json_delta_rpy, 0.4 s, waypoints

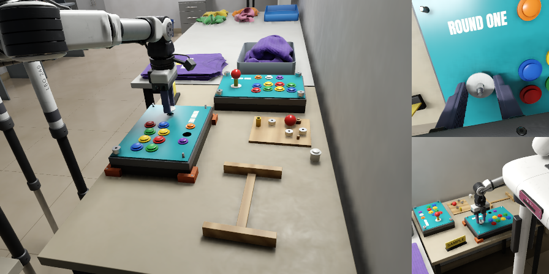R 582 183 83, 0 -1 -100, 21 -98 1, 36. Base. Camera 1004 -554 480, -33 78 -52, 93 35 -7

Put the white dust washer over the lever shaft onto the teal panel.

{"arm": {"position": {"x": 0.7, "y": -0.2, "z": -17.2}, "rotation": {"roll": 0.0, "pitch": -0.1, "yaw": 0.0}, "grip": 0.00}}
